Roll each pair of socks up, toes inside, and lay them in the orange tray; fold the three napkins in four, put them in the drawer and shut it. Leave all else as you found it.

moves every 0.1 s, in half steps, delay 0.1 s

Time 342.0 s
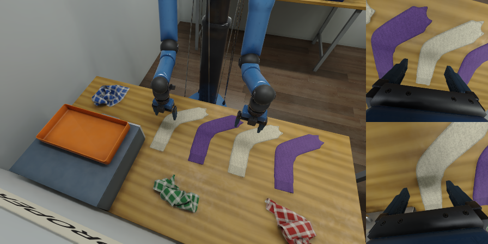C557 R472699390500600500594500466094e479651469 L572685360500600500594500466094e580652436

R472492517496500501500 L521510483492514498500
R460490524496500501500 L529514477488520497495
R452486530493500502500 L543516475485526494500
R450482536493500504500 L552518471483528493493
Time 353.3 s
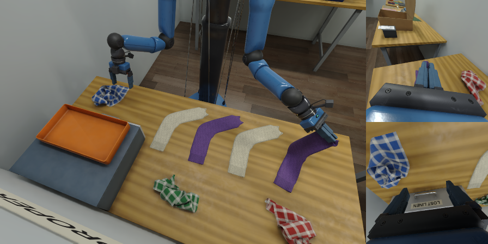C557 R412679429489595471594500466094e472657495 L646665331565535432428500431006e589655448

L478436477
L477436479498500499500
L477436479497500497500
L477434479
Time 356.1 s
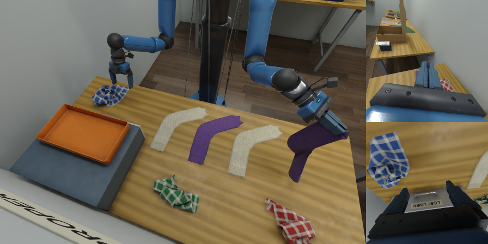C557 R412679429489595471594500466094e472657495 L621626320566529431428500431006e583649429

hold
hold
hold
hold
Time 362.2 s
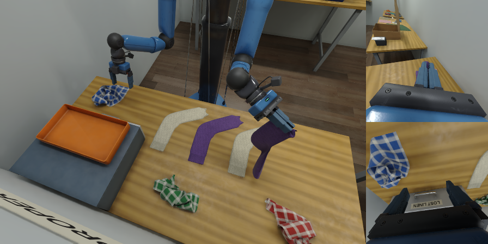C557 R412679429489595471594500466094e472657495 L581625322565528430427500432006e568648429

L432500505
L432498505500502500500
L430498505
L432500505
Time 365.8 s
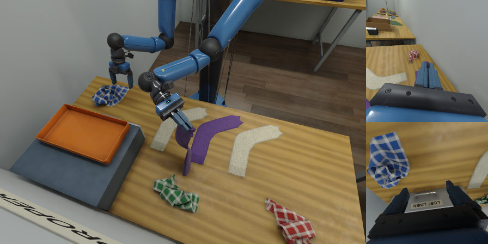C557 R412679429489595471594500466094e472657495 L504635330563528428425500434006e528624423

L527524522
L528522525
L528522525
L526522524
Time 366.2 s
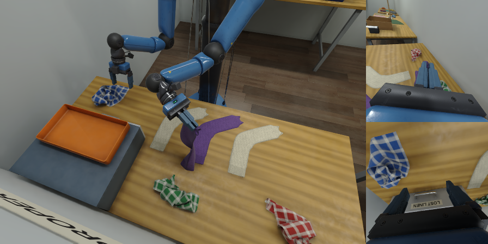C557 R412679429489595471594500466094e472657495 L509641335563528428425500434006e534632427

L528522525
L528520525
L526520524
L525518522
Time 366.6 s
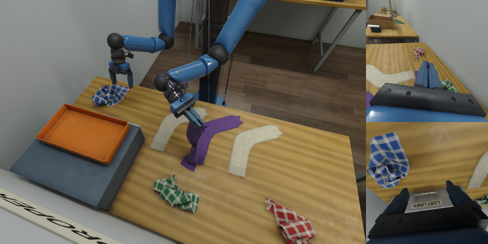C557 R412679429489595471594500466094e472657495 L515645340563528427425500434006e540639432

L522516519500498500500
L515512513
L508508509
hold
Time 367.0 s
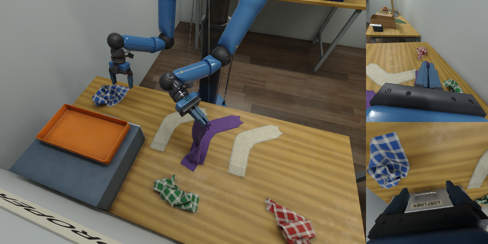C557 R412679429489595471594500466094e472657495 L520649344564528428425500434006e544642436

L501500502
hold
hold
hold
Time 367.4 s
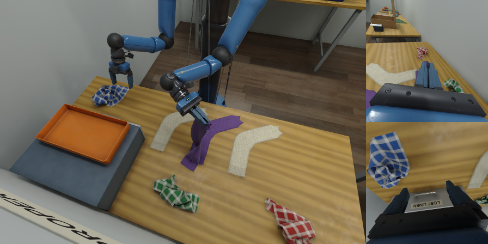C557 R412679429489595471594500466094e472657495 L520649345564528428425500434006e545643436

hold
hold
hold
hold
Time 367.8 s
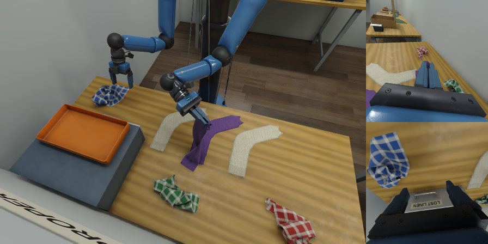C557 R412679429489595471594500466094e472657495 L520649345564528428425500434006e545643436

hold
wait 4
L503502503
L507508504
L512516510
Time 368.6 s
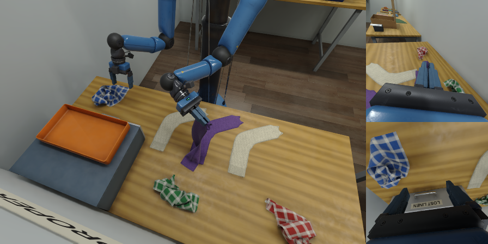C557 R412679429489595471594500466094e472657495 L521650345564528428425500434006e545643437

L515520515
L518526518
L522530519
L523532521502500501500
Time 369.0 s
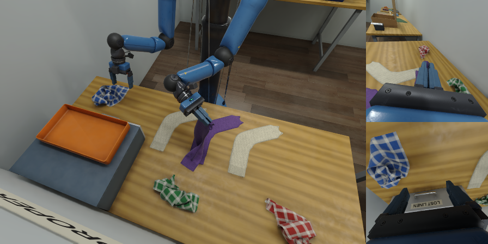C557 R412679429489595471594500466094e472657495 L524655348564528428425500434006e548646439

L523532521
L523530521
L524530519
L524532519501500502500
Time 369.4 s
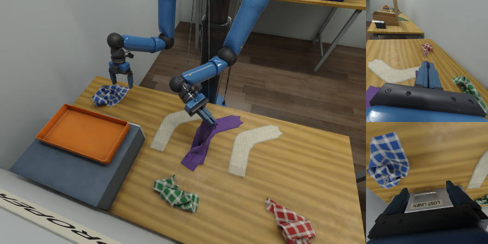C557 R412679429489595471594500466094e472657495 L529662353564528428425500434006e554649444

L521532521
L521532521
L523532521
L523532521502500501500
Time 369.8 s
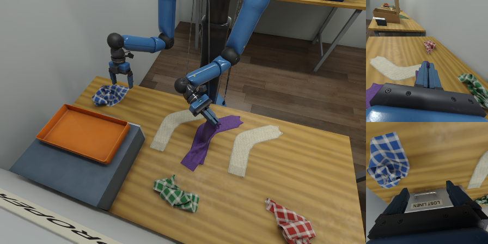C557 R412679429489595471594500466094e472657495 L534669357563529428425500434006e559652448

L521530521
L524530519
L524532519502500501500
L523532521501500502500
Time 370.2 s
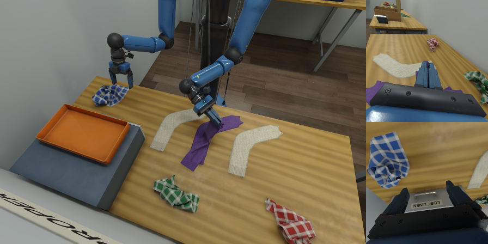C557 R412679429489595471594500466094e472657495 L539676361563530429425500434006e564654452

L523530521503500503500
L523530521503500503500
L523532521503500503500
L523532521503500503500
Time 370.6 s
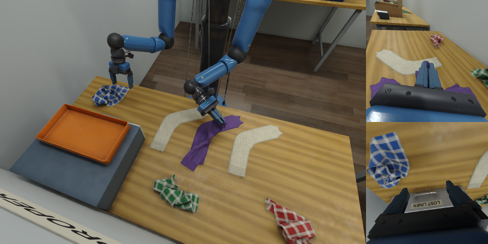C557 R412679429489595471594500466094e472657495 L544683366562533429425500434006e569656456

L523530521505500504500
L524530524505500504500
L525530522503500503500
L525532522503500503500
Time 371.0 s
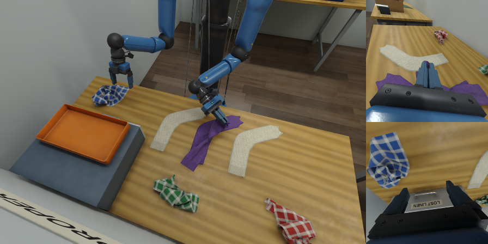C557 R412679429489595471594500466094e472657495 L549690371561537430425500434006e574657460

L523532521505500504500
L523530521505500506500
L522530523
L523532521503500503500
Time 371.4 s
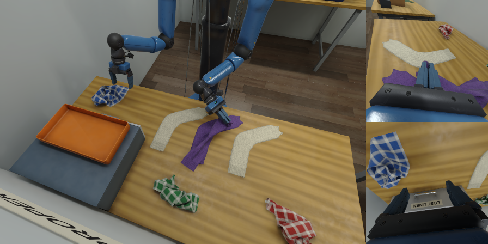C557 R412679429489595471594500466094e472657495 L554697376560541431425500434006e580657464

L521534521505500504500
L518536518507500506500
L516538515507500506500
L513536512507500504500
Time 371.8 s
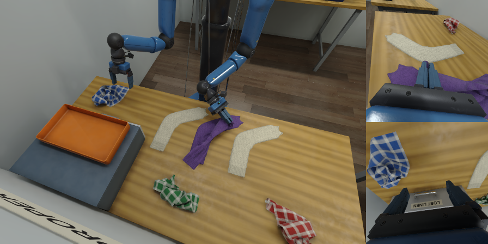C557 R412679429489595471594500466094e472657495 L559705380559546433425500434006e584658468

L509532511505498504500
L506522508503498503500
L503512503503500503500
L502506501
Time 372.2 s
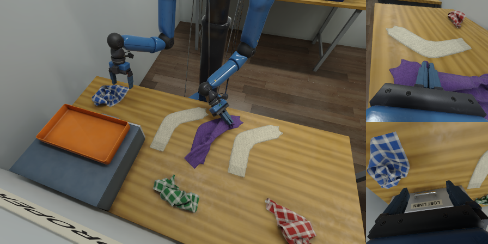C557 R412679429489595471594500466094e472657495 L560711382558549435425500433006e585658469

hold
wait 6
L501502502
L501506502
L500510500
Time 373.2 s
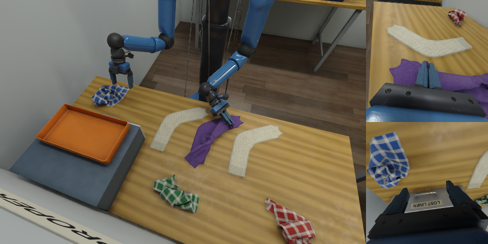C557 R412679429489595471594500466094e472657495 L561711382558550435425500434006e585658469

L500510500
L502510501
L503510503500500500515
L505506506
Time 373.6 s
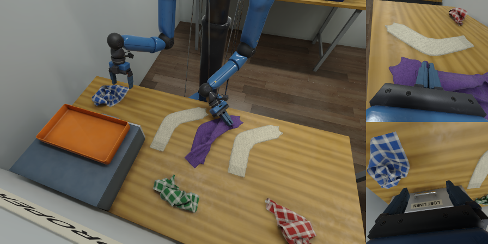C557 R412679429489595471594500466094e472657495 L561714382558550435425500434006e585658469

L508502509500500500527
L510500509
L510500509500500500523
L510500509
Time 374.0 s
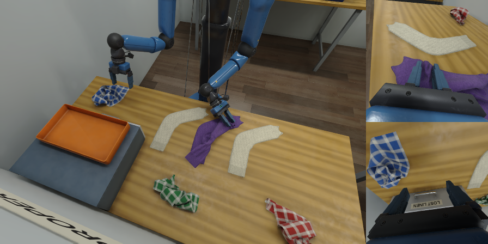C557 R412679429489595471594500466094e472657495 L562715384558550435425500433033e586658470

L510498509500500500512
L510498509
L510500509500500500512
L512500510
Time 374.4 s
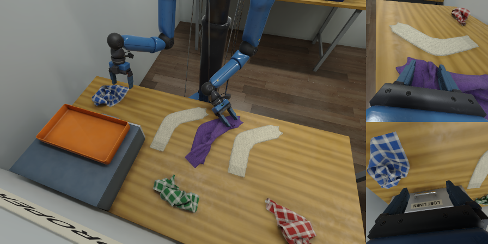C557 R412679429489595471594500466094e472657495 L565715386558550435425500433057e588657472

L510500509500500500506
L509500507
L507500504
L503500503
